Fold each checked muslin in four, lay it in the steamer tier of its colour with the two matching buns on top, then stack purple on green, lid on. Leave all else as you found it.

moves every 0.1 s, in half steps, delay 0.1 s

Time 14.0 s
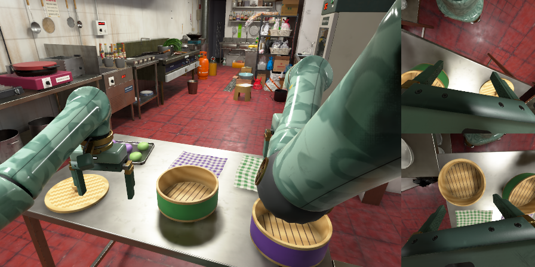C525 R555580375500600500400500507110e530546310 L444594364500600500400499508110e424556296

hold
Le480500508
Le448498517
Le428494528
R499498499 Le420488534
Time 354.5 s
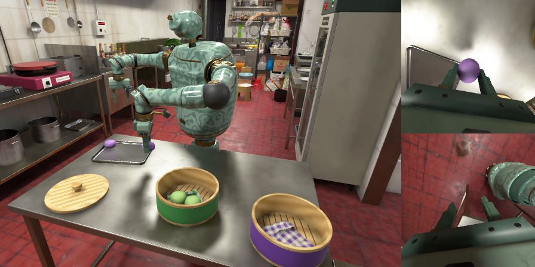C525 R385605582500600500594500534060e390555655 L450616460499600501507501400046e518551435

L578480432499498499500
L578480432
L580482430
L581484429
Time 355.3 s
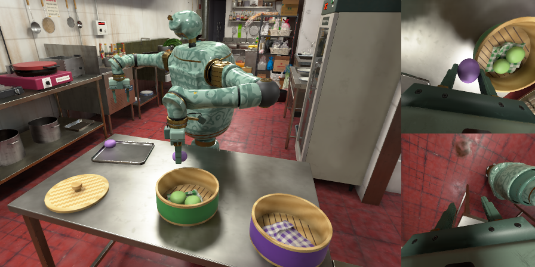C525 R385605582500600500594500534060e390555655 L485610429499600500508500400046e557551442

L580496430
L581496429
L580494427
L577492430
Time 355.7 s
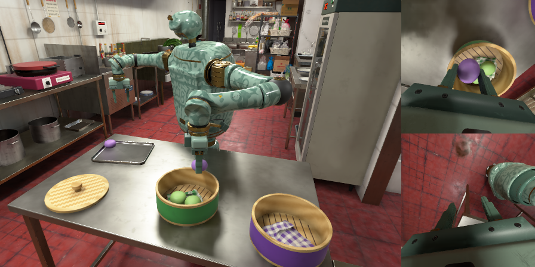C525 R385605582500600500594500534060e390555655 L503609414499600501508501400046e567550448

L580492430499498499500
L580492430
L580492427e511504506
L576492432e504506502
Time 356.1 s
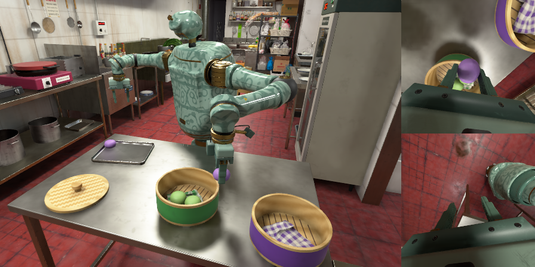C525 R385605582500600500594500534060e390556655 L521608399500600501509501400046e571550450

L561494445e501502499
L543494461e499500496
L522496480
hold
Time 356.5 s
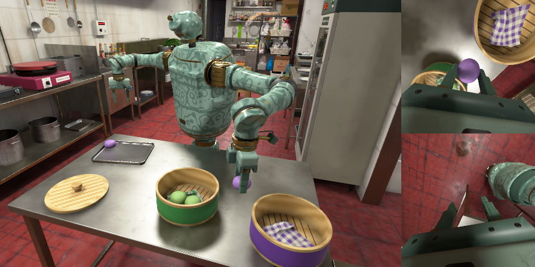C525 R385605582500600500594500534060e390556655 L531607390500600501509501400046e571551450

hold
hold
hold
hold
B499501500
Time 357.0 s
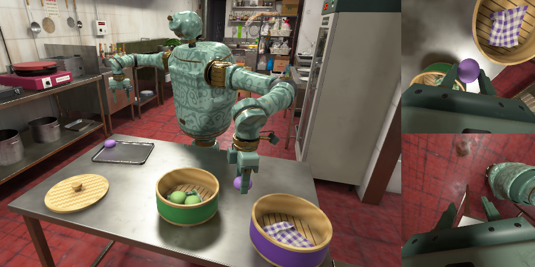C525 R385605582500600500594500534060e390556655 L531607390500600500509500400046e571551450

B499503500
B499505500
B498506500
B497506500
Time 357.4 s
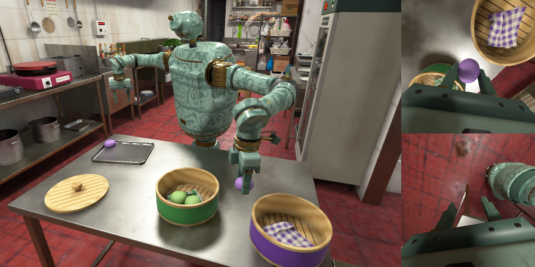C525 R387605581500600500594500534060e392556654 L532607388500600500509500400046e572551449

B497507499
B497508499
B496509500
B496510500
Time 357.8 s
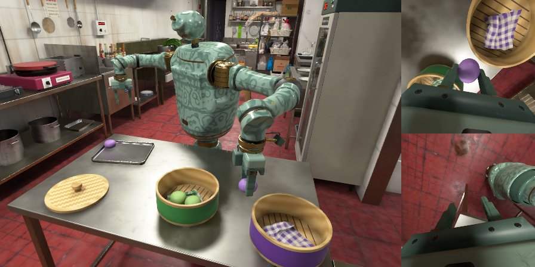C525 R389605579500600500594500534060e394556652 L534607387500600500509500400046e574551447

B496510500
B496509500
B496509500
B497509500
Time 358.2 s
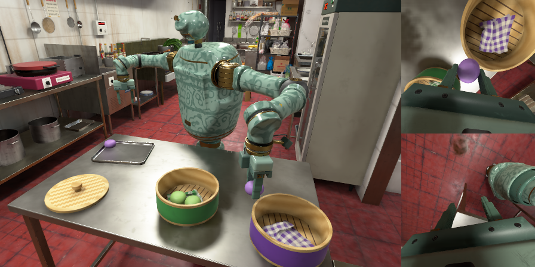C525 R394605577500600500594500534060e399556649 L539607384500600500509500400046e579551444

B497508500
B497507500
B498505499
B498504499
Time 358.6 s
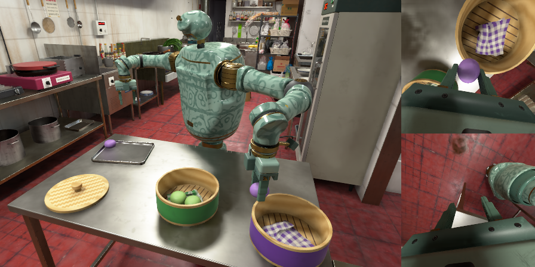C525 R397605575500600500594500534060e401556648 L541607382500600500509500400046e581551442

B499503500
hold
B500501500
B499502500
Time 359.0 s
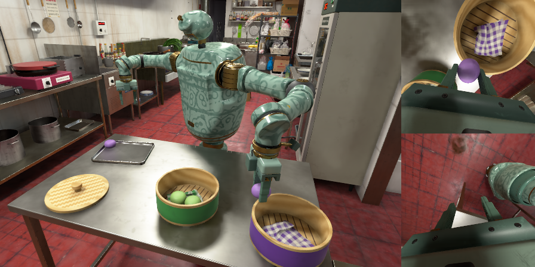C525 R397605574500600500594500534060e402556647 L542607382500600500509500400046e582551442

B498503500
B498504500
B498505500
B497507500
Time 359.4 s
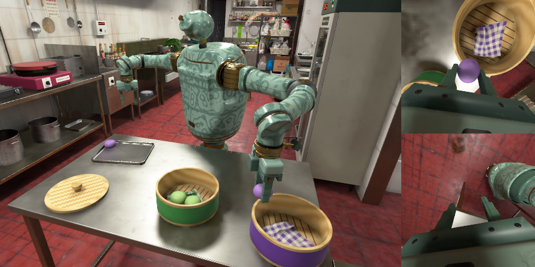C525 R399605573500600500594500534060e404556646 L543607381500600500509500400046e584551441

B497508500
B497509499
B496509499
B496509500
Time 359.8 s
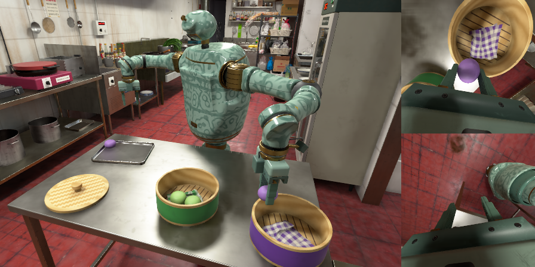C525 R402605571500600500594500534060e407556644 L546607378500600500509500400046e587551438

B496509500
B496510500
B497509500
B497508500
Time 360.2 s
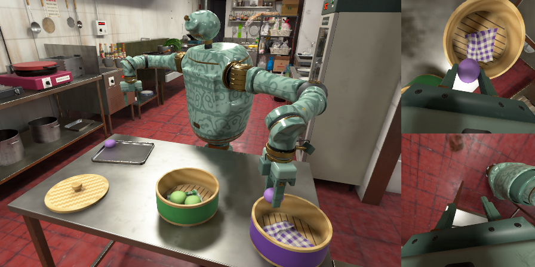C525 R406605569500600500594500534060e411556642 L550607376500600500509500400046e590551436

B497507500
B497506500
B498505500
B499504500
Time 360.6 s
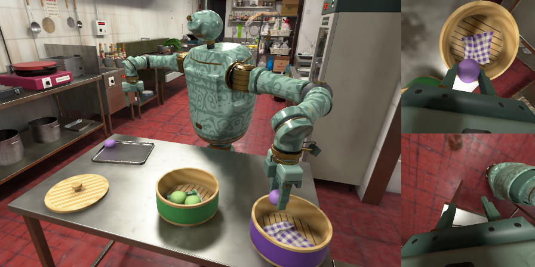C525 R409605567500600500594500534060e413556640 L553607374500600500509500400046e593551435

hold
B499501500
B499502499
B498505499
